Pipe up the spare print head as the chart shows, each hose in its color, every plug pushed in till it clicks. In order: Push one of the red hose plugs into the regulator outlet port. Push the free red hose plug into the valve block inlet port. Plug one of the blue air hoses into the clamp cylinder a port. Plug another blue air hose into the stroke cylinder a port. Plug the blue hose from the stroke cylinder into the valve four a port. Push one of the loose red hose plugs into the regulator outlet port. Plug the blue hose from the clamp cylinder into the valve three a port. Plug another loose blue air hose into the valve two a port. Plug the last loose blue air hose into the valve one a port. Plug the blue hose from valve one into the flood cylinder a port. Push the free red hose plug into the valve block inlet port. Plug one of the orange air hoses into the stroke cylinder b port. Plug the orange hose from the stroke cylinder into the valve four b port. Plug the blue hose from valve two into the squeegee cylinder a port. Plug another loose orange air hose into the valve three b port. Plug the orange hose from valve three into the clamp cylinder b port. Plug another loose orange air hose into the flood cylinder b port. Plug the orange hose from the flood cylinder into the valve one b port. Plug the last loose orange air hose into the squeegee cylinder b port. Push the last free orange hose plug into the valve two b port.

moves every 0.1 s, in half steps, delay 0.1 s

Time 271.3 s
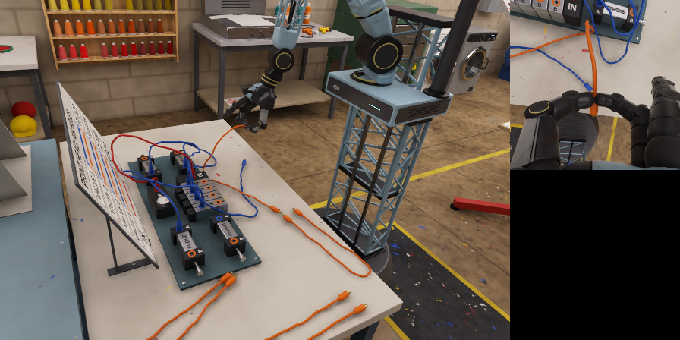C533 R502649549462591482441491580000t500487657i530604673m500508660r470594676e554473578

R448498511484480524500e450532554
R440496511479478527500e443540564
R434496511474474530500e437548569
R432496511472474529500e434556566
R432496511468474528500t500512493e435562564
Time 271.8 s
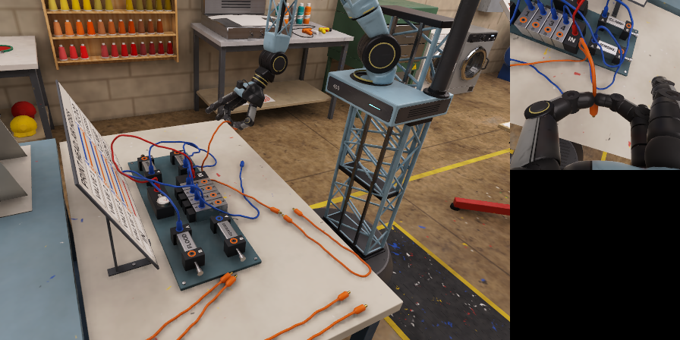C533 R486648551449576459428489569000t500487657i530604673m500508660r470594676e543481593

R432494511467474526500e434566559
R431496513466472523500e434574566
R426494511464470521500e434582572
R419496513461468517500e430592558
R414494514460468515500m500482488e426598532
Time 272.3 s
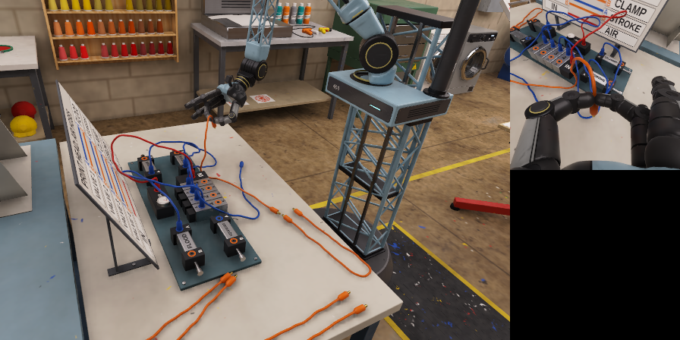C533 R468645552451549428415492553000t500487657i530604673m500508660r470594676e529497610

R409496512461466511500e425606525
R403494510464464508500
R403504510467466505500
R407520509472470502500
R425542500479476500500
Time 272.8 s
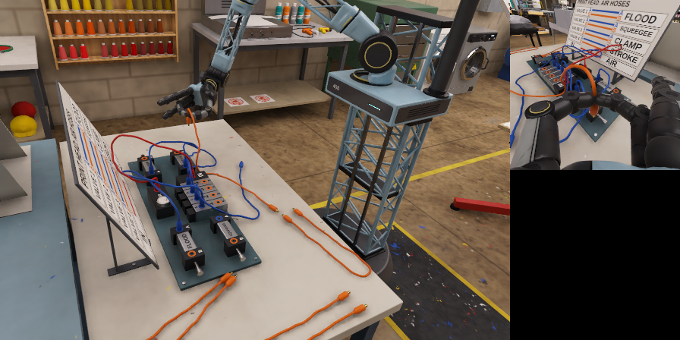C533 R444644554473523406404498527000t500488657i530604673m500508660r470594676e514523617

R457564491487486500500t500511494m500483490
R488574478494496500500m500483489
R507568458t500511493m500482488
R512548441
R512524433
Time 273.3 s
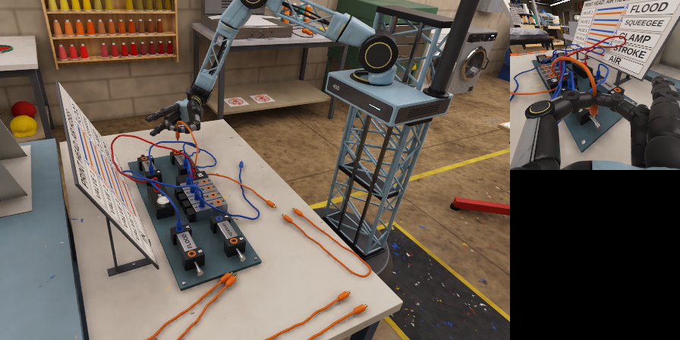C533 R439659547480517404402500521000t500488658i530604673m500508660r470594676e506542615

R511506445
R507500469m500483489
Rt500507496m500488493r500499501
Rt500505497m500491495
Rr500499500
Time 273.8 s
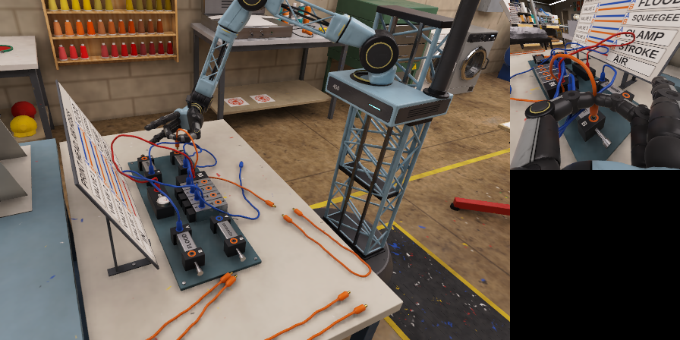C533 R440660539479517404402500521000t500487658i530604673m500508660r470594677e505542612

Rm500491495
Rr500501499
hold
R502498501
hold
hold
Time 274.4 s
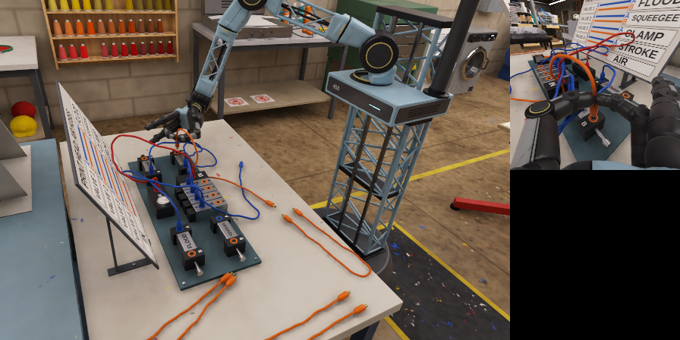C533 R440660539479517404402500521000t500487658i530604673m500508660r470594676e505542611

hold
R502504494
R501508490
R501512490
R501512496
R502512501
